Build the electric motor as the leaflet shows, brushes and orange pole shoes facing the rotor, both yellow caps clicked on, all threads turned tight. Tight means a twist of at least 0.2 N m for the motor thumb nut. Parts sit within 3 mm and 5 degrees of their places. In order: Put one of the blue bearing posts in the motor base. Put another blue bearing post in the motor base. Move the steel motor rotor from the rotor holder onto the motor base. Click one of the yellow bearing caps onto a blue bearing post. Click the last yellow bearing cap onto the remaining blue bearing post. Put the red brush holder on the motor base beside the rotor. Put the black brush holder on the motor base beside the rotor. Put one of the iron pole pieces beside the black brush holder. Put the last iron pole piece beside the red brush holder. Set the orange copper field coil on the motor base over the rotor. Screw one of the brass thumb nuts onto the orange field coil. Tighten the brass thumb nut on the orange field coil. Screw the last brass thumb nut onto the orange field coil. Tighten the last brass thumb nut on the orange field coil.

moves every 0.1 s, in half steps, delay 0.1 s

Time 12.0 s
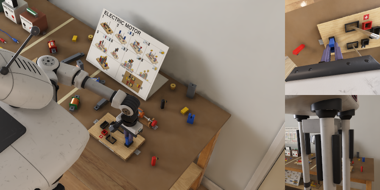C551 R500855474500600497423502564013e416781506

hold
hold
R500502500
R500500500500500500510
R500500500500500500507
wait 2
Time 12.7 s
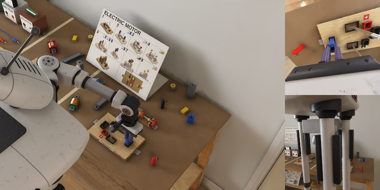C551 R500855474500600497423501564013e417781506

hold
hold
R500496500
R500474500
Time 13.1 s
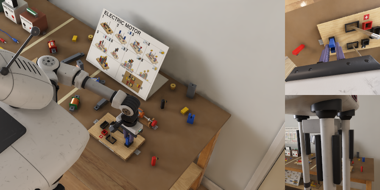C551 R500855474500600497423501564020e417781506

R506452503502500500532
R536444517502496500500
R573450534500490500500
R603470549500486500500e585496511
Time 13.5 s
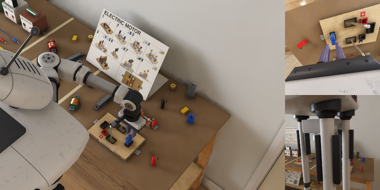C551 R504846476500600498422501562020e418777506

R615490554500484500500
R619500556502484500500
R619500558502484500500
R621500558502484500500
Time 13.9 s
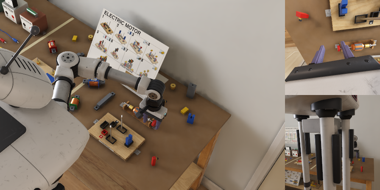C551 R527843487499600498415500553052e437777508

R621500558502484500500
R621502558504484498500
R619502558504484498500
R617502558502484498500
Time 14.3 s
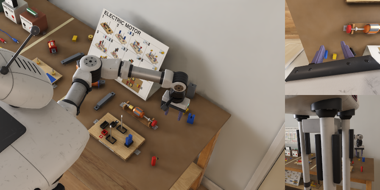C551 R551843499499600499410500543052e459777505

R609504553502486500500
R580516539504490500500
R548528524504494500500
R519522514502496498500
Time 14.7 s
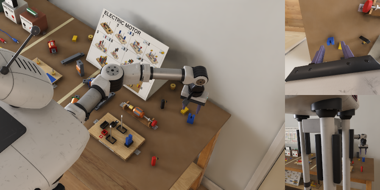C551 R570845509499600500407499536052e481779495

hold
R500500502
hold
R500504500
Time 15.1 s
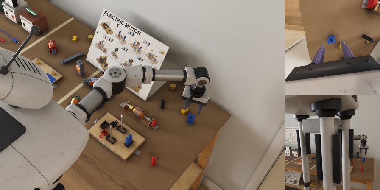C551 R572847510500600500406500534052e484780494

R504522500502506500500
R506540497502510500500
R506550496
R502550498500504500500
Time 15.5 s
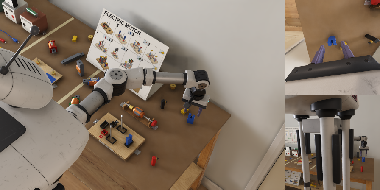C551 R572852509500600501408499538052e485782493

R500546500
R500540500
R502522500
R500508500
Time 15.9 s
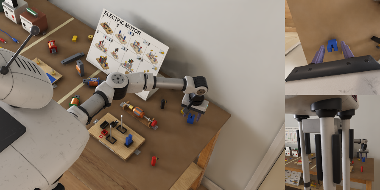C551 R573861509500600501408500539052e486787492

hold
R500500500500500498460
R500500500500500500460
R500500500500500500460
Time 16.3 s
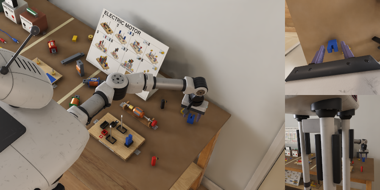C551 R573861509500600501408500539052e486788492

R500500500500500500460
R500500500500500500466
hold
R500498500
R500484500
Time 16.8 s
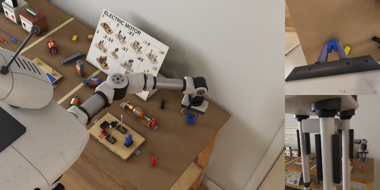C551 R573861509500600501408500539029e486788492

R500470500
R500462500
R500466500
R500478500
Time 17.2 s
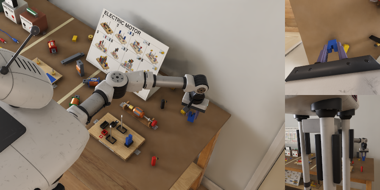C551 R573857509500600501408500539029e485785492

hold
hold
hold
R498474500
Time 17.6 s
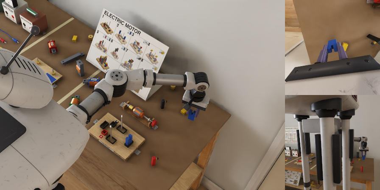C551 R573854509500600501408500539029e485784493

R492444499500496500500
R464418497500486500500
R429416492500474500500e420458545
R395432491500462498500e386466556
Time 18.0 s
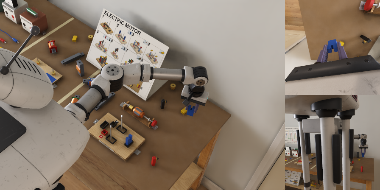C551 R568842509500600501406500533029e481779495

R375456489498456500500e374478553
R364478487496452500500e367484541
R362490486496450502500e370490531
R360500486498448502500e367492521
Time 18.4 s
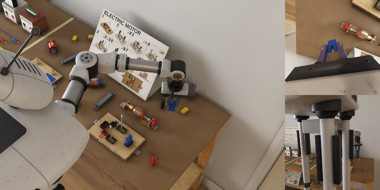C551 R543834506501600501400501503029e456773505

R362496488498448500500
R360504486498450500500
R362502486498450500500
R362502486498450502500
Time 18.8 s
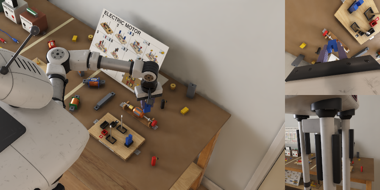C551 R519834503501600501404501472029e429771508

R360504486498448502500
R360512486498448500500
R364526485498450500500
R381550488498456500500
